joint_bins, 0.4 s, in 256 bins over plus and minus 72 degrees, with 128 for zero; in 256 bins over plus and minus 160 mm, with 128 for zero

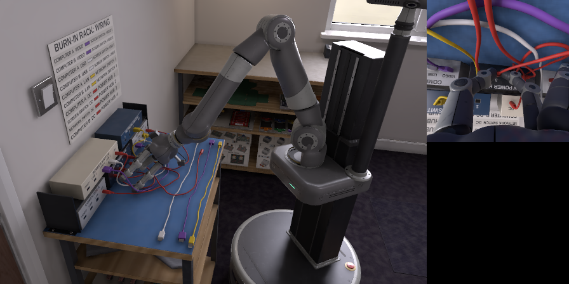R joints 39 20 33 127 -132 33 30, 659 -178 36, 69 -39 -61, 47 88 -4, 4, tips 0 -13 174, 30 124 157, 0 14 178, -30 126 156. Torso joints 534. Base. Camera 811 855 756, -34 -78 -52, -92 38 3

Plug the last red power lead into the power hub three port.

127 131 126 123 130 127 125 0 128 128 128 128 128 128 128 128 128 128 128 128 128 128 128 128
